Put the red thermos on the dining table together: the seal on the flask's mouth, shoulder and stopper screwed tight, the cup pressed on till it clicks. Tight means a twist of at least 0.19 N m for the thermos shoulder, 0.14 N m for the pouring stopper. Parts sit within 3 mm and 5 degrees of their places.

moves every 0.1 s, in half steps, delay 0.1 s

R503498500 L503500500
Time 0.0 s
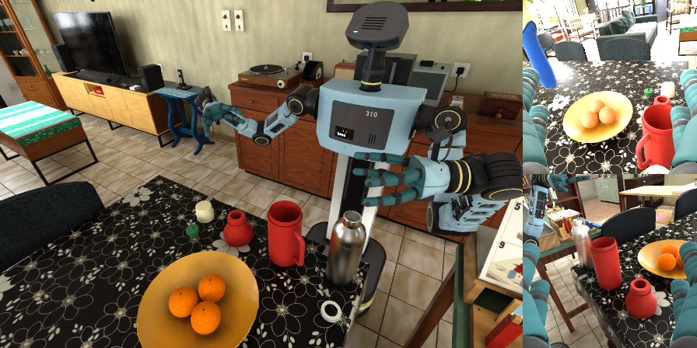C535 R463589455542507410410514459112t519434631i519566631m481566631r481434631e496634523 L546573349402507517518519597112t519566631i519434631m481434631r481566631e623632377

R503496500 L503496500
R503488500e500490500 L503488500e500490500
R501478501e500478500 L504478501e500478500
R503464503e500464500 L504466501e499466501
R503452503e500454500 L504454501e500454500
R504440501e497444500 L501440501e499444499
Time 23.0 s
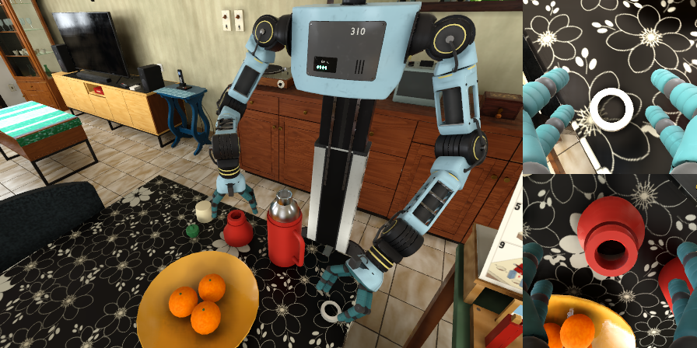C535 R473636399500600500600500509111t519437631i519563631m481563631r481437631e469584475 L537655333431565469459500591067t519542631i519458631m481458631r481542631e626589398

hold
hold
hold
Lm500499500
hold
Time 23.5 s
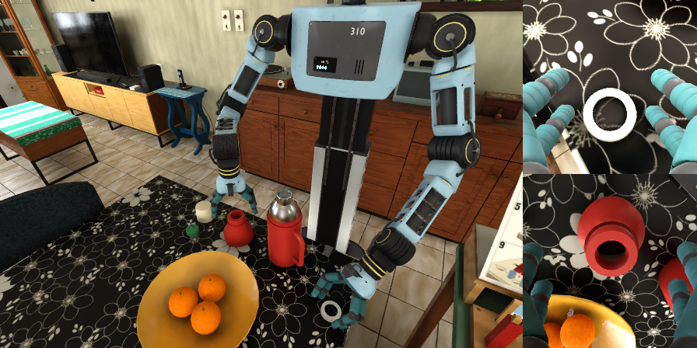C535 R473636399500600500600500509111t519437631i519563631m481563631r481437631e469584475 L535662332431565469459500591067t519542631i519458631m481459631r481542631e622589396

Lt500494500i500506500m500506500r500494500
Lt500498500i500502500m500502500r500497500
Lt500496500i500506500m500506500r500493500
Lt500497500i500506500m500507500r500493500
Lr500493500
Lt500496500i500505500m500507500r500494500
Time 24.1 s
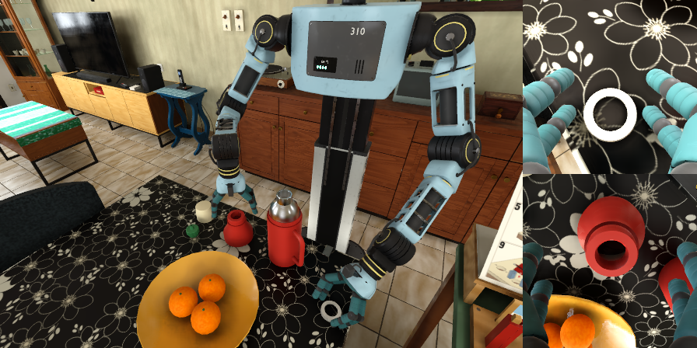C535 R473636399500600500600500509111t519437631i519563631m481563631r481437631e469584475 L535662332431565469459500591059t519538631i519463631m481460631r481539631e622589396

Lt500496500i500504500m500507500r500494500
Lt500496500i500504500m500507500r500494500
Lt500496499i500504499m500507499r500494499
Li500504499m500507499r500494499
Lt500497500i500504499m500507499r500494499
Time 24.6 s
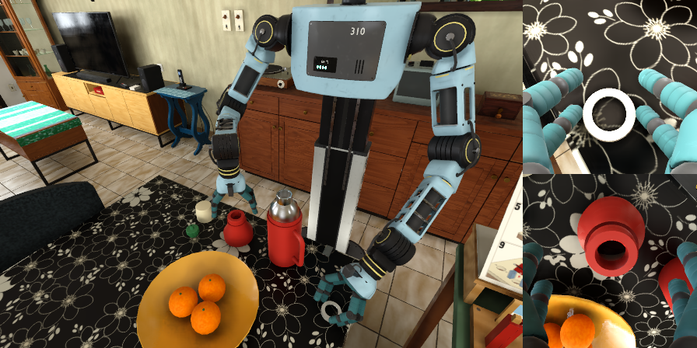C535 R473636399500600500600500509111t519437631i519563631m481563631r481437631e469584475 L535662332431565469459500591044t519531630i519471631m481467631r481532631e622589396

Li500503500r500494500
hold
Lt500501501i500497501m500502501r500499501
L500496503m500502501
L500468503500502500500t500501500m500502500r500499500
L500432503500504500500
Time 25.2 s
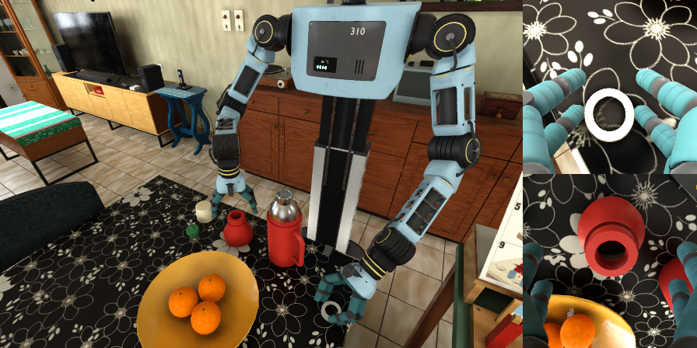C535 R473636399500600500600500509111t519437631i519563631m481563631r481437631e469584475 L535662332431566469459500591042t519530631i519472631m481469631r481531631e622589396

L498390504500508500500m500503500r500498500
L496360511500514500500r500497500e553484495
L491342518500520500500e551478487
L487336526500524500500m500504499
L479336535500528500500r500496499
